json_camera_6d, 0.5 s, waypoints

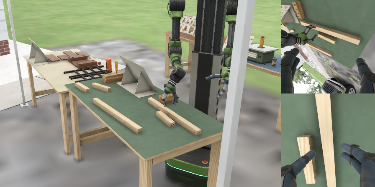R 211 75 2251, 0 93 38, 87 -18 46, 59, tips 0 -38 145, 12 38 146, -12 38 147. L 468 -40 1989, -68 56 47, 30 80 -52, 126, tips 0 75 145, 12 -74 147, -12 -74 147. Base. Camera 1815, 0 -92 -38
{"right": {"position": [0.211, 0.075, 2.251], "rotation": [-0.495, -0.327, 0.805, 0.869, -0.185, 0.459], "gripper": 0.059, "thumb": [0.000, -0.038, 0.145], "index": [0.012, 0.038, 0.146], "middle": [-0.012, 0.038, 0.147]}, "left": {"position": [0.468, -0.040, 1.989], "rotation": [0.667, 0.219, 0.712, 0.295, 0.800, -0.522], "gripper": 0.126, "thumb": [0.000, 0.075, 0.145], "index": [0.012, -0.074, 0.147], "middle": [-0.012, -0.074, 0.147]}, "base": [0.000, 0.000, 0.000]}

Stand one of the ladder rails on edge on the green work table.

{"right": {"position": [0.209, 0.136, 2.276], "rotation": [-0.488, -0.341, 0.804, 0.873, -0.181, 0.453], "gripper": 0.059, "thumb": [0.000, -0.039, 0.145], "index": [0.012, 0.038, 0.146], "middle": [-0.012, 0.038, 0.147]}, "left": {"position": [0.467, -0.040, 1.988], "rotation": [0.667, 0.218, 0.713, 0.295, 0.800, -0.522], "gripper": 0.126, "thumb": [0.000, 0.075, 0.145], "index": [0.012, -0.074, 0.147], "middle": [-0.012, -0.074, 0.147]}, "base": [0.000, 0.000, 0.000]}
